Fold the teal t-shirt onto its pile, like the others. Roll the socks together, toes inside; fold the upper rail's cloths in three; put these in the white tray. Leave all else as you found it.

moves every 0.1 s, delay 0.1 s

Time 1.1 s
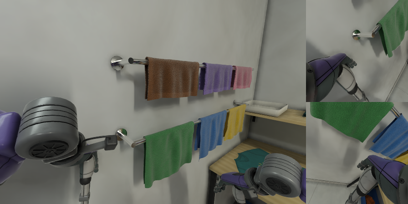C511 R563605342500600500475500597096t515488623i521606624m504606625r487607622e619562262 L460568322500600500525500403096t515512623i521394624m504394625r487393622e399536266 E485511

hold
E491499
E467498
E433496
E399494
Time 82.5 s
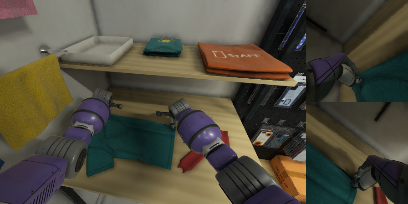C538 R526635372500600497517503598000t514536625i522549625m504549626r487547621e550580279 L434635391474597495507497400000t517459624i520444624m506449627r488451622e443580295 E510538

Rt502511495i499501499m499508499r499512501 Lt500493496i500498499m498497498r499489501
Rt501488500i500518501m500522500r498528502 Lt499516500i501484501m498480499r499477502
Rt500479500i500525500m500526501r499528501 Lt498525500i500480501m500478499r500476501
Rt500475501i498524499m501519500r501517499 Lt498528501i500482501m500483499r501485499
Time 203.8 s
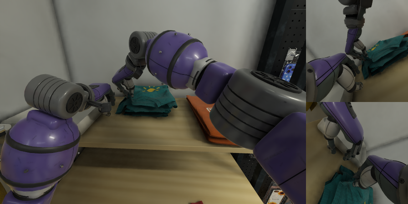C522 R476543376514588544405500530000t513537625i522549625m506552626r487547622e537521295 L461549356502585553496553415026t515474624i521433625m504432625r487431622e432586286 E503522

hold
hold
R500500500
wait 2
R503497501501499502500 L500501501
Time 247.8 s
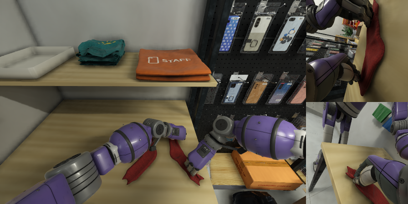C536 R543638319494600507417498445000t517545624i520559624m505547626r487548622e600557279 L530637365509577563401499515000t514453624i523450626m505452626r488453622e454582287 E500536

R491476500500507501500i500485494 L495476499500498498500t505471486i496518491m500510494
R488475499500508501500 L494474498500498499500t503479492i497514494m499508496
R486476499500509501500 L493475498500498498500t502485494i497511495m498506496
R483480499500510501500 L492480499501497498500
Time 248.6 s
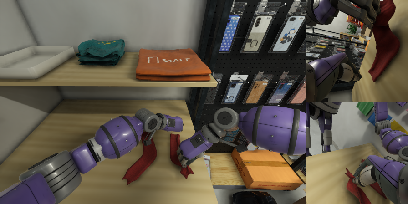C536 R531621319493599509405496468000t517545624i521559624m505547625r487548622e604549277 L523621364509575565400505508000t512451624i521450625m503451626r488453622e442581286 E500536

R474490498500512501500 L489491499502497497500i501499500
R474492499500511502500 L488493499502497498500
R473494498500512502500 L488494499501497497500t502500499i500503499m500501499
R472497498500513501500e490492511 L487496499500496497500t502498498i500503499
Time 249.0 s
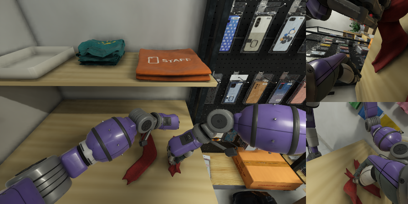C536 R521617318493599510401495485000t518545624i521559625m505546625r487548622e603547278 L519617363509573568400508504000t513454624i521449626m504449626r488450622e436583284 E500536

R473499499500512501500e488491513 L487499499500497497500t501502500i500501500m499500500
R473500499500512502500e487493513 L487500499500497497500t501502500i500501500
R473501498500512502500e486496513 L488501499500497497500
R477500499500510502500e487497511 L490500500500497497500t501502500i501500500m500499500
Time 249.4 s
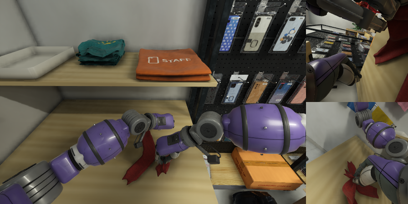C536 R509616318494599511400493503000t518545624i521559625m505546625r487548622e598544283 L513616363509572568401513499000t513454623i522449626m503450626r488450622e431584281 E500536

R484501499499507501500 L493502500500498498500
R492500500500504501500 L496500500i501499500
hold
Lt501500499
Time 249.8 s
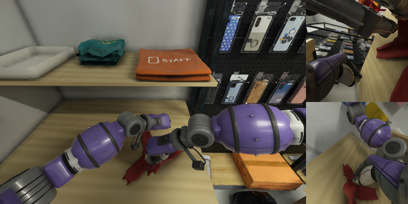C536 R502616317493599511401492513000t518546624i521559625m505545625r487548622e594543287 L510616362509572569401516496000t513455622i523451625m503449625r488450622e429585279 E500536

Lt501500499
hold
R501500499 L501501500t501500500i501496502r500499500
R505501495500499499500 L503501498498501502500t501505501i502492503m499496501r499494500
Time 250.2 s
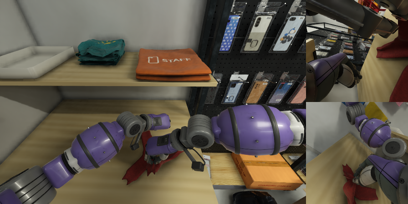C536 R502616317493599512401491514000t518546624i521559625m505545625r487548622e594543287 L510616362509572569401516496000t512456622i522453625m503449626r488450622e429585279 E500536

R510502490500498499500 L506501494496503504500t500516502i502482503m499489501r500490500
R516502484500496500500 L509500491493506506500t500522501i501478502m500485500r500479501
R520503479499495500500 L512501489491507507500t501518500i500486499m500483500r500485500
R522504477499495499500 L513501488490508508500t501510500i499487499m500491499r500490500
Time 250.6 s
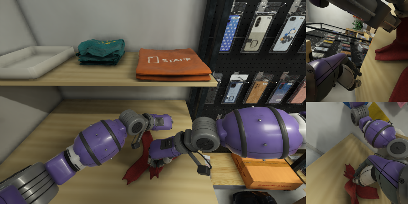C536 R505616313493599512401492511000t518546624i521559625m505545625r487548622e598543284 L512616360508576565401511500016t512470624i524439628m502439626r488438622e430583281 E500536

R522505478500495499500 L514503487490508508500t501503500i498495497m501495499r500497499
R520507479500496500500 L513505486489508507500t501500501
R517508480500496500500 L514507485488508506500
R516509480499496499500e511499487 L514508484486508505500m501500500
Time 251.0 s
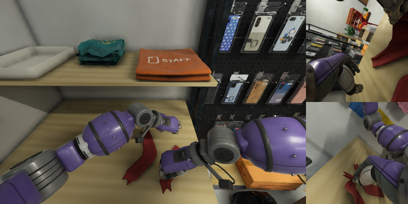C536 R514618304493599511400492504000t518546624i521559625m505545625r487548622e606543276 L518618354506585552401500511036t514479624i522428626m503429625r487428622e436579287 E500536

R515510481499497499500e511499487 L515510483485509504500
R515511482500497500500e510501486 L515511482485509504500t501499500i499501499
R514511482500497500500 L514511482486508504500
R512509485 L512509485488507504500
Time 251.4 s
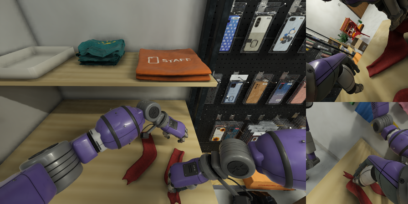C536 R521623296493599511400493499000t518546624i521559625m505545625r487548622e610544270 L524623347505594533403497523035t514478624i522428626m504429625r488428622e444576290 E500536

R508507489499499499500 L508507490492505503500
R504503494 L505503495496503501500
R501501498500499500500
hold
